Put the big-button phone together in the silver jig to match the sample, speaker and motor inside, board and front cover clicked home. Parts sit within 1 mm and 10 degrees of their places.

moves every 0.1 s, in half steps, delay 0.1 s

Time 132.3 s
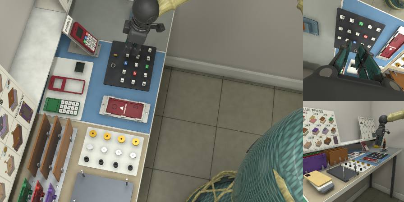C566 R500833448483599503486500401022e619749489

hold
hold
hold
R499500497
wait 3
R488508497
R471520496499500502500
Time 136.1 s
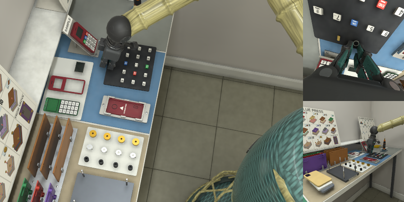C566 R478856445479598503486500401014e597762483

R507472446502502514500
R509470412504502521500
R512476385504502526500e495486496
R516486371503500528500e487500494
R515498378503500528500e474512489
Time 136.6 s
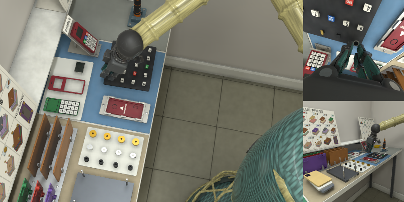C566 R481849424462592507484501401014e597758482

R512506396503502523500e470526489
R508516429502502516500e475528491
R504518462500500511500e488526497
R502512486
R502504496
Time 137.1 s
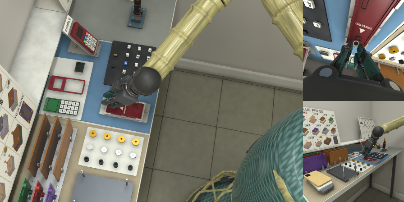C566 R483852404448585509483500401014e592763480

hold
hold
hold
R499504502501502503500
R499508502
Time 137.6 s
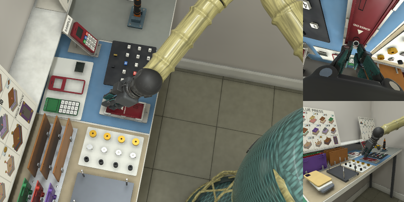C566 R483852404447585509483500401014e592765481

R500510500499502502500
R500508500
R500506500
R500504500
R501502498
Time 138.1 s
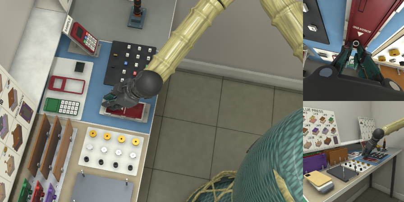C566 R483854404447584509482499402014e592766481

hold
R503500499
R504500500
hold
hold
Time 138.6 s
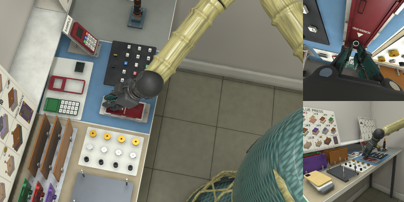C566 R483855404447584509482499402014e592766481

R501500498
hold
hold
hold
R500500500500500500510
R500500500500500500507
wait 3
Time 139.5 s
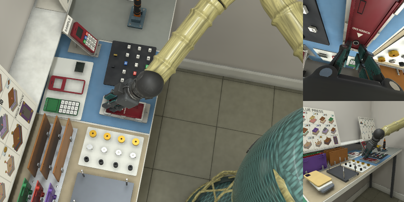C566 R484855404447584509482499402022e592766481

hold
hold
R501500498
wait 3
R499490506499500497500
R499480517500500496500
R497476547500498491500e523468508
R493478578498498484500e534464513
R490484610496498479500e539470515
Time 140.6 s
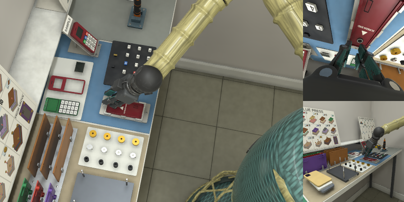C566 R483852409450586509483500402022e594762482

R489490627497498477500e537478515
R489500633498498475500e525488509
R489506633498498475500e515502507
R490510616497498477500
R493516593497498481500
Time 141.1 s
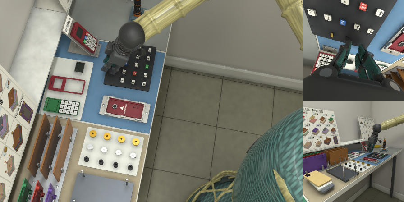C566 R481850442469595505485500401022e603758485

R497518560501500487500
R499516532501500492500
R499508513
hold
hold
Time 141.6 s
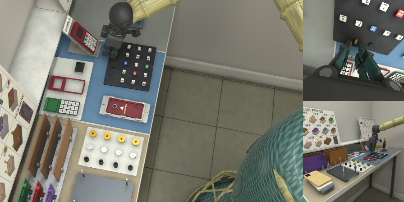C566 R480854457480598503486500401022e602760485

hold
hold
R498504499
R498508499
R501512498
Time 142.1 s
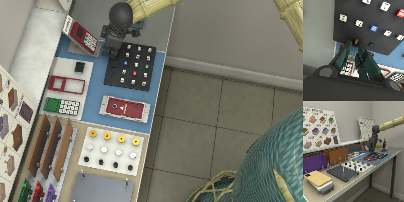C566 R480855457480598504486501401022e601761485

R501510498
hold
hold
hold
R500500500
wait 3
R500500500500500500478
hold
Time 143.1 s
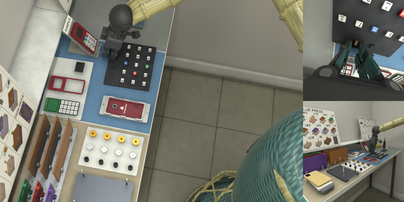C566 R480856457480598504486501401022e601761485

hold
hold
hold
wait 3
R500496496
R501488492502500501500
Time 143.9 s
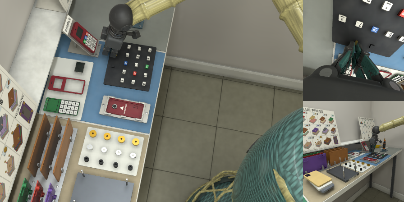C566 R480856457480598504486501401004e601761485

R508480477505502504500
R518476455506502507500
R527478429508502510500
R535480408510502511500e507474499
R542484392510504511500e498476495
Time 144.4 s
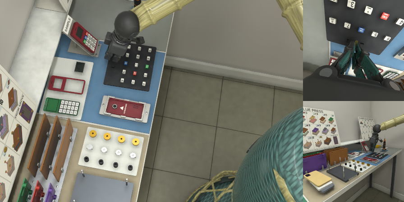C566 R484851445473596510484505401004e603755484

R548488383511504514500e485478489
R547494381513504515500e473482486
R545500384511504514500e461492480
R538506401510502511500e455502478
R532510418508502510500e455506478
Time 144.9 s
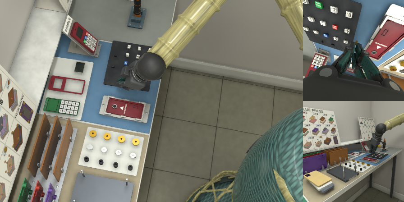C566 R496849414461590521479514403004e595751480

R522514442506502507500e463512484
R513516466503502503500
R505512485501500503500
hold
R501500498
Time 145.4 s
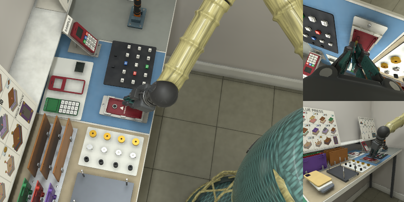C566 R500852403457587525477517404004e589754478

R500500500
hold
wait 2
R502504501
R504510502501500498500
R504510502
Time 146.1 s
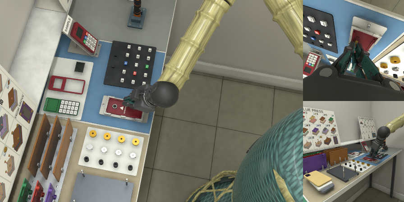C566 R501852403457587525477517404004e590754478

R502508501
R501506498
R501504498
hold
R501502498
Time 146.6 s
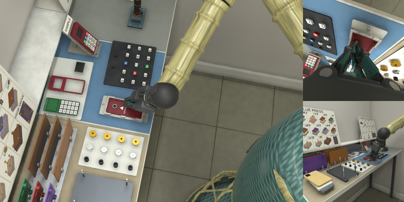C566 R501855404458587526477517404004e589755478

hold
R502500496
hold
R501500498
hold
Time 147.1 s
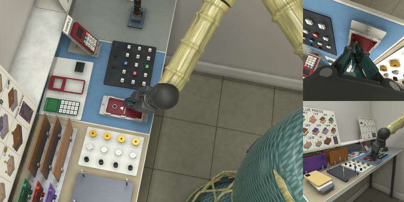C566 R501855403458587526477517404004e589755477

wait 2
R501500498500500500510
R501500498500500500507
R500500500
R499500502500500500497
R499500502500500500494
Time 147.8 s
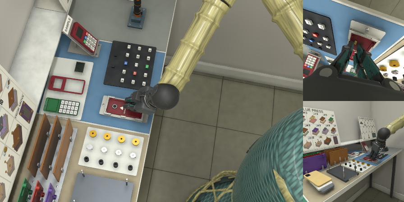C566 R501855403458587525477517404011e589755477

R500500500
R501500498500500500509
hold
R500496500
R500492500
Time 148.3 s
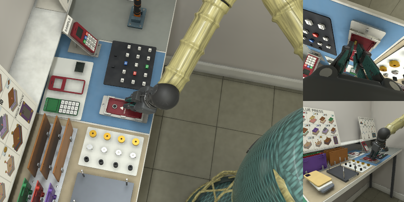C566 R502855403458587525477517404012e589755478

R500486500
R500486500
R498488499
hold
hold
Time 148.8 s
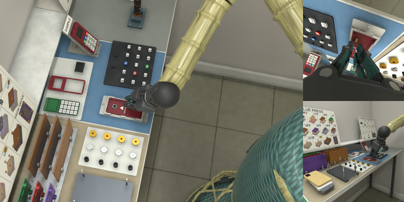C566 R501852403457587525477517404012e589753477

hold
R496492500500500500540
R487484499499500497540e500496500
R466480498496498494540
R440482497493498490526
R411486498490498487500
